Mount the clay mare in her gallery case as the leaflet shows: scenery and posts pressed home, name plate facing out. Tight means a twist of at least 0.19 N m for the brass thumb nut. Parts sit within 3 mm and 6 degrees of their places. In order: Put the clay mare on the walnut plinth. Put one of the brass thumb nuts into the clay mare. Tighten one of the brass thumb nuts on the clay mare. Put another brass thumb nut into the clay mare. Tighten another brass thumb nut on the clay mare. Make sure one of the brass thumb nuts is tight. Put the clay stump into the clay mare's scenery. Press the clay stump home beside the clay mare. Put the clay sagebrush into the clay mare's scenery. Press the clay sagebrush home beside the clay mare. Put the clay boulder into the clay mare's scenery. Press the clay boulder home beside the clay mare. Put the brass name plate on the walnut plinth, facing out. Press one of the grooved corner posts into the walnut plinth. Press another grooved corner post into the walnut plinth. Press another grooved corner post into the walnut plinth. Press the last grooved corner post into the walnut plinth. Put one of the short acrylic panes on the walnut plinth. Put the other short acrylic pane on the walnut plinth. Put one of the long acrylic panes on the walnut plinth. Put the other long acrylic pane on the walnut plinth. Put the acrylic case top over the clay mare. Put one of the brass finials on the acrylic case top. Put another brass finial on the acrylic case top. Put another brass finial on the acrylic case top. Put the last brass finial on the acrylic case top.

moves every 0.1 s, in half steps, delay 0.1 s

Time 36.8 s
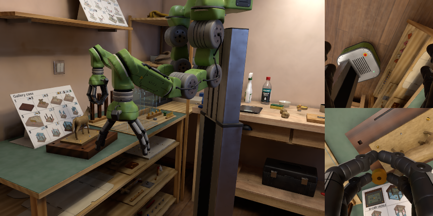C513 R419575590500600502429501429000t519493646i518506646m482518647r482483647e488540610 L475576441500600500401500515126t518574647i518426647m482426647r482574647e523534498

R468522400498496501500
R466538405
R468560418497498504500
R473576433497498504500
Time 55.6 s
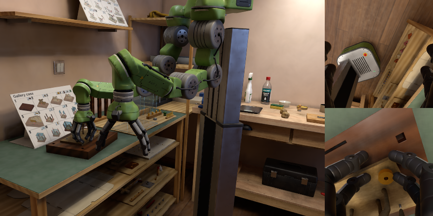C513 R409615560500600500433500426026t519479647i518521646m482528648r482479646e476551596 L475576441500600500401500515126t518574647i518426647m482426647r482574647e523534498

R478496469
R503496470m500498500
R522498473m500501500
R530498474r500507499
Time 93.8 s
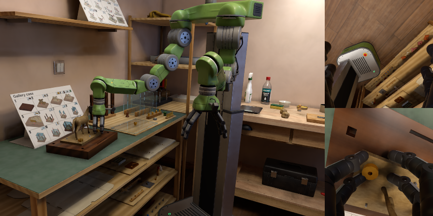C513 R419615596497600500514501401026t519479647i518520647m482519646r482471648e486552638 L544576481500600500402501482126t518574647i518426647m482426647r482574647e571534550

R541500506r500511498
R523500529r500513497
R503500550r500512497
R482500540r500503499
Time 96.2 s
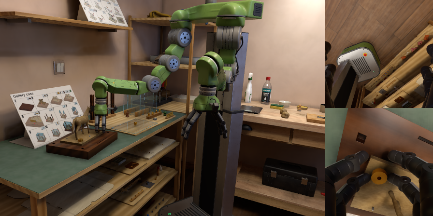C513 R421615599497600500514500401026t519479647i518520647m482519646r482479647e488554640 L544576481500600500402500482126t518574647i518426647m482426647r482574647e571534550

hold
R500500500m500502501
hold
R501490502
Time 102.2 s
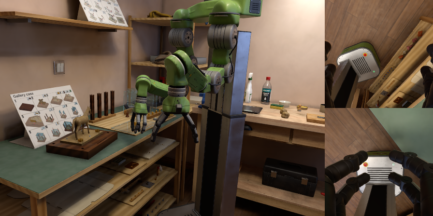C513 R471611589491599486461509592028t519478647i518522647m482522647r482478647e530563651 L511576466500600500400500499126t518574647i518426647m482426647r482574647e549534529

B552546424
B553546424
B552545425
B550543429
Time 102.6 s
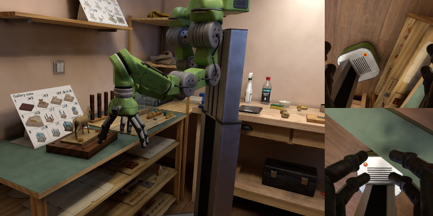C513 R455611584488599489482509598028t519478647i518522647m482522647r482478647e526563633 L467576455500600501402500521126t518574647i518426647m482426647r482574647e518534509

B546540434
B541536441
B534531449
B527526459
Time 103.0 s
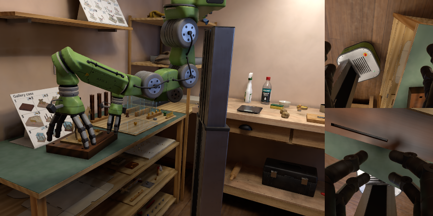C513 R439611583486599492501509600028t519478647i518522647m482522647r482478647e519563617 L426577454501600500408501539126t518574647i518426647m482426647r482574647e487534497

R506498504 B519519470
B512512482
hold
hold
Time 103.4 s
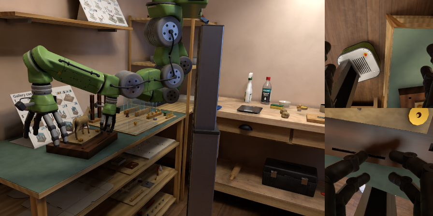C513 R432611584486599493510509599028t519478647i518522647m482522647r482478647e515563611 L407577457501600500412501548126t518574647i518426647m482426647r482574647e472534494

hold
hold
hold
hold
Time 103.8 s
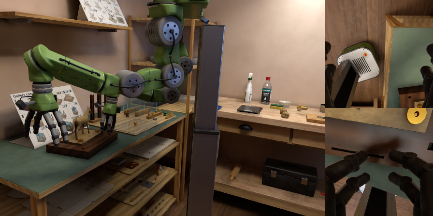C513 R433611585485599493510509599028t519478647i518522647m482522647r482478647e514563610 L408576458500600500412500548126t518574647i518426647m482426647r482574647e472534494

R496494515500506500500
R495486531500516500500
R487480549500530500500
R472482556500538500500
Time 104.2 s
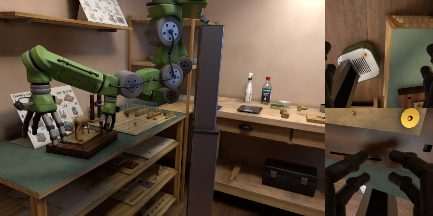C513 R431609588485599494518509598028t519478647i518522647m482522647r482478647e514563610 L407576457501600500412500548126t518574647i518426647m482426647r482574647e472534494

R463496547500538500500
R462510530503532501500
R470516515503520501500
R481512507500510500500
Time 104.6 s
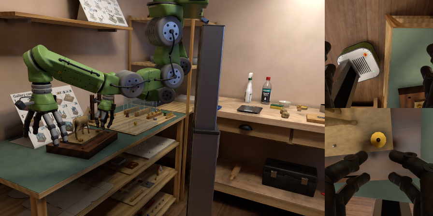C513 R424609597484599497540509591028t519478647i518522647m482522647r482478647e509563609 L407576457500600500412500548126t518574647i518426647m482426647r482574647e472534494

hold
R501500502
R504498503501500502500
hold
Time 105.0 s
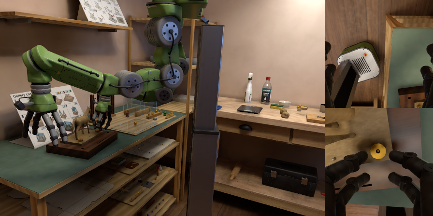C513 R421610597484599498544509589028t519478647i518522647m482522647r482478647e507563609 L407576457500600500412500548126t518574647i518426647m482426647r482574647e472534494

R501502502
R497510499
R496518497500498500500
R497522499
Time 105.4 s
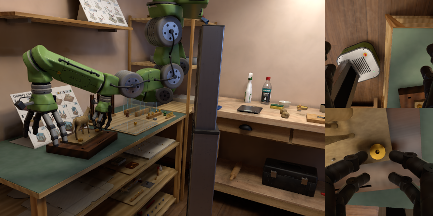C513 R421611597484599498544509589028t519478647i518522647m482522647r482478647e506563609 L407576457501600500412500548126t518574647i518426647m482426647r482574647e472534494

R501522502
hold
R503504501
hold
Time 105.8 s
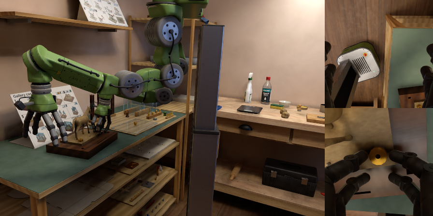C513 R421615597484599498543508590028t519478647i518522646m482522647r482478647e506564609 L407576457501600500412500548126t518574647i518426647m482426647r482574647e472534494

hold
R503500501501498502500
Rt500503500i500498500m500496500r500503500
Rt500509500i500492500m500491500r500509500
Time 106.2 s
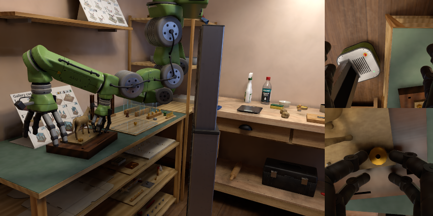C513 R421615597484599499543508590028t519478647i518522646m482522647r482478647e507564609 L407576457501600500412500548126t518574647i518426647m482426647r482574647e472534494

Rt500505500i500497500m500497500r500503500
Rt500508497i500489497m500489496r500511496
Rt500517491i500476488m500477488r500523488
R501500502t500526485i500463478m500466479r500534479
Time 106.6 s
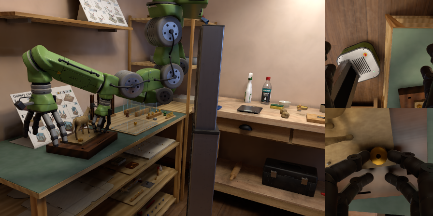C513 R421616597483599499542508590020t519482647i518518646m482513645r482487645e507564609 L407576457501600500412500548126t518574647i518426647m482426647r482574647e472534494

R500498500498502501500t500526486i500464479m500473483r500527483
R501496497498514501500t500525488i500466482m500478488r500522488
R501496497500528500500t500518493i500474489m500487494r500513494
R498496496500534500500t500512496i500482494m500494499r500506499
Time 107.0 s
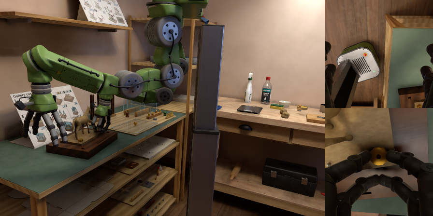C513 R420616597483599499546509588017t519484646i518517645m482505641r482495641e507564609 L407576457501600500412500548126t518574647i518426647m482426647r482574647e472534494

R498498496500536500500m500494498r500506498
R498498496498536501500
R498498496500534500500
R499498498500522500500
